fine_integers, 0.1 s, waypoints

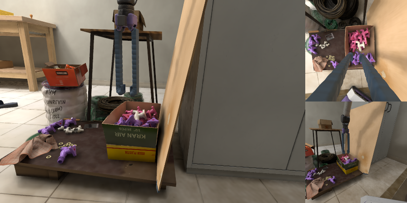R 552 -637 388, 0 -2 -100, -84 -54 1, 34. Camera -67 -225 560, 71 -65 -29, -67 -74 4
55186,-63686,38838,27403,-15051,73,3353

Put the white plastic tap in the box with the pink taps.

55401,-62249,41838,27577,-15033,-37,3353
